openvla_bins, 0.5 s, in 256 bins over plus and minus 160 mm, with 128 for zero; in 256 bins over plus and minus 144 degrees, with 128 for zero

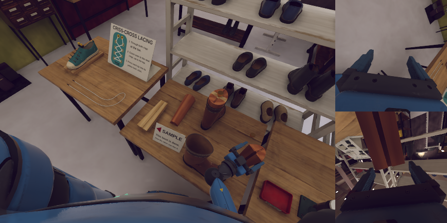R 388 194 699, 89 -35 31, -46 -77 45, 94. L -614 221 674, -53 26 81, -14 -96 22, 94. Base. Head 8 56. Camera 967, 0 -56 -83

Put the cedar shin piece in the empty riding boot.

120 131 113 138 105 142 255 128 128 128 128 128 128 255 128 128 128 128 128
